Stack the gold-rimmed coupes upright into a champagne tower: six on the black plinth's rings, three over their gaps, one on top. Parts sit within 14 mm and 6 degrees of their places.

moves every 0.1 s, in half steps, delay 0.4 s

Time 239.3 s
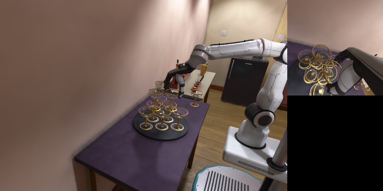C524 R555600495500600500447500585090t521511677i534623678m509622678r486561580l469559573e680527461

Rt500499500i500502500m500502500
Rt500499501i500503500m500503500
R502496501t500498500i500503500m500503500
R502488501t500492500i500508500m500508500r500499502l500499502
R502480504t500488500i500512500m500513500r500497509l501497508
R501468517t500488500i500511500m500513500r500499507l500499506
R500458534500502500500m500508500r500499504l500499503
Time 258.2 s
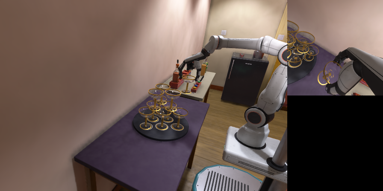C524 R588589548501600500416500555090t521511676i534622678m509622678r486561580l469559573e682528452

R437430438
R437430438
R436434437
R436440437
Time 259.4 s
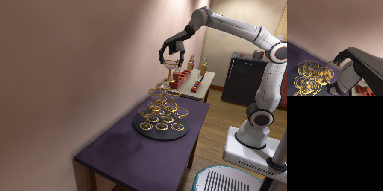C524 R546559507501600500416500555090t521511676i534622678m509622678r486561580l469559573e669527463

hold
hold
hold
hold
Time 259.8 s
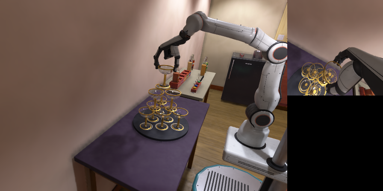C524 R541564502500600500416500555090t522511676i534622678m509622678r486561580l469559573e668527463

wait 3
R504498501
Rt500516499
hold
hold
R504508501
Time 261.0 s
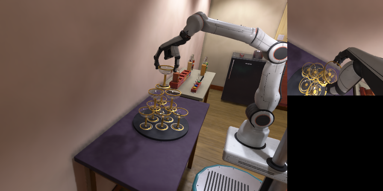C524 R541564503500600500416500555090t522511677i534622678m509622678r486561580l469559573e669527463

R503510500
R503504500
hold
R502498501
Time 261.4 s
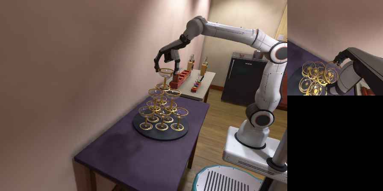C524 R542569503500600500416500555090t522511677i534622678m509622678r486561580l469559573e670527463

hold
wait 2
R503500500t500508500i500496500m500496500
Rt499500500i500499500m500499500
Rt500499500i500501500m500501500
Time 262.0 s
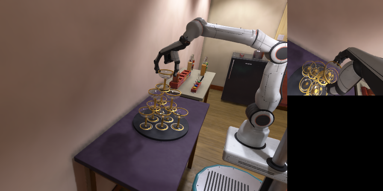C524 R542570503500600500416500555090t522511677i534622678m509622678r486561580l469559573e670527463

Rt500499500i500502500m500502500
R502498501t500499500i500503500m500503500
R502494501t500498500i500503500m500503500
R503488500t500492500i500508500m500508500r500497504l501498503
R503480500t500488500i500512500m500513500r500496505l501496505
R502466501t500484500i499511500m500516500r500497510l501498507
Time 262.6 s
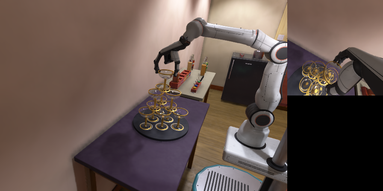C524 R542571503500600500416500555094t521508676i534624678m509624678r486561580l469559573e670527462

R503448500t500486500i500514500m500514500l500499504
R507426498r500500506l500500503
R518414494r500500503l500500502
R546426486r500500503l501500502
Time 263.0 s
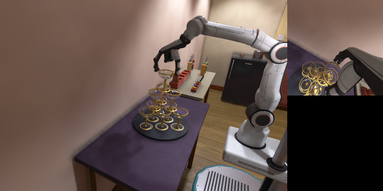C524 R542566503500600500416500555120t521496677i534636678m509637678r486557586l469556577e669527463

R575450477l501500502
R593470471r500500502l501500502
R596484471l500500503
R586490473500500497500
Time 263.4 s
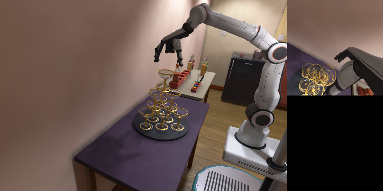C524 R546551501500600500416500555136t521488676i534646678m509645678r486557592l469556581e669527463

R569492478
R550496485
R531498492
R515500497
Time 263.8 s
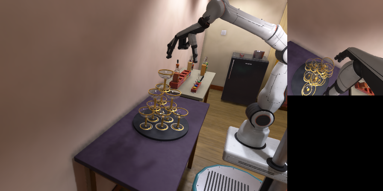C524 R563546496499600500416499555136t521487676i534646678m509645678r486557594l470556584e682527459

hold
hold
hold
hold
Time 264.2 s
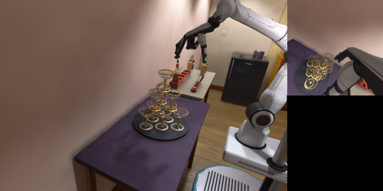C524 R573545492500600500416500555136t521487676i534646678m509645678r486557594l469556585e693529457

hold
hold
R499498502
hold
hold
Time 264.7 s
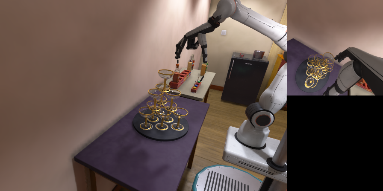C524 R573545492500600500416500555136t521487676i534646678m509645678r486557594l469556585e692529457

hold
hold
hold
hold
hold
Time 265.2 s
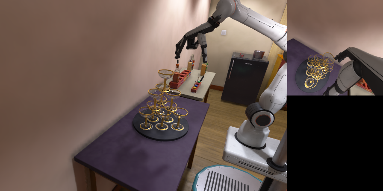C524 R572545493500600500416500555136t521487676i534646678m509645678r486557594l469556585e692529457

hold
hold
hold
hold
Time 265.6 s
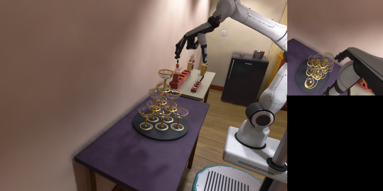C524 R572545492500600500416500555136t521487676i534646678m509645678r486557594l469556585e692529457

hold
hold
hold
hold
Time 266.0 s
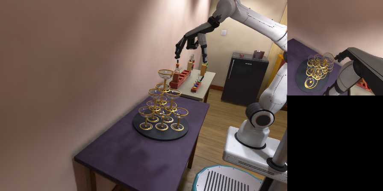C524 R572545492500600500416500555136t521487676i534646678m509645678r486557594l469556585e692529457

done
